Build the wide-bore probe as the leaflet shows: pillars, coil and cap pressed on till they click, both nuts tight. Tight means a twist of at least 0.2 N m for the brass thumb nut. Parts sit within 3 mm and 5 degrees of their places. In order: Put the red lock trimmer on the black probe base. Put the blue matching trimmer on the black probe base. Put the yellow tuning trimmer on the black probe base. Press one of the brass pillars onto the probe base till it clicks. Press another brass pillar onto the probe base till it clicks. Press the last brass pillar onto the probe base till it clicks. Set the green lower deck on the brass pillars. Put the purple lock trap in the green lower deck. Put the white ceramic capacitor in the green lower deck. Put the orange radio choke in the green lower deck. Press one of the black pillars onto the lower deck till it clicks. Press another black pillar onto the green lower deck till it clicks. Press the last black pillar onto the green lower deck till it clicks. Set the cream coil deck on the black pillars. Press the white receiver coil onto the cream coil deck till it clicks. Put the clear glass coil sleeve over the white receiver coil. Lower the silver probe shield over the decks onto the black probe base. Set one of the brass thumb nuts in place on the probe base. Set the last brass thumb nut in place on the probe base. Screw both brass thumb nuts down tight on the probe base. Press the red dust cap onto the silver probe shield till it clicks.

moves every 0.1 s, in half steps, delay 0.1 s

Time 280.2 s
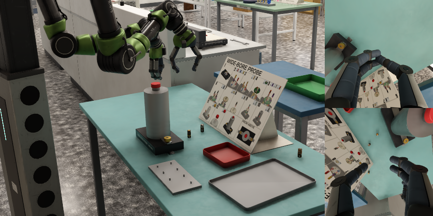C520 R515617683500600502400500499049t500466645i512533647m488533646e456586610 L486637724500600500541500591000t500507642i512490645m488492644e396587683

Li500490500
hold
hold
hold
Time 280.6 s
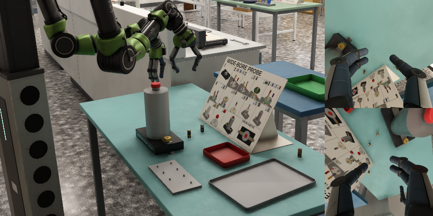C520 R515617683500600502400500499049t500466645i512533647m488533646e456586610 L486637724500600500541500591049t500534646i512468646m488468646e396587683

hold
hold
hold
hold
L500498497
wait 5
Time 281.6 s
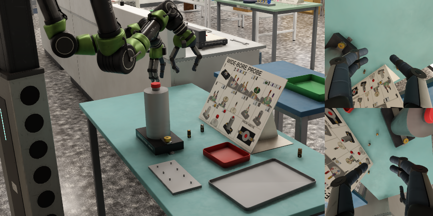C520 R515617683500600502400500499049t500466645i512533647m488533646e456586610 L487637724500600500541500591049t500534646i512468646m488468646e397587683

hold
hold
hold
hold
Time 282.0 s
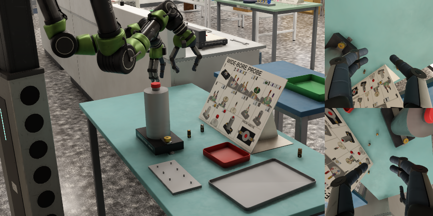C520 R515617683500600502400500499049t500466645i512533647m488533646e456586610 L487637724500600500541500591049t500534646i512468646m488468646e397587683

hold
hold
hold
hold
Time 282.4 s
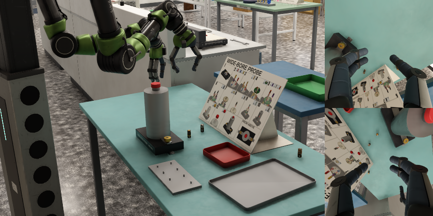C520 R515617683500600502400500499049t500466645i512533647m488533646e456586610 L487637724500600500541500591049t500534646i512468646m488468646e397587683

done
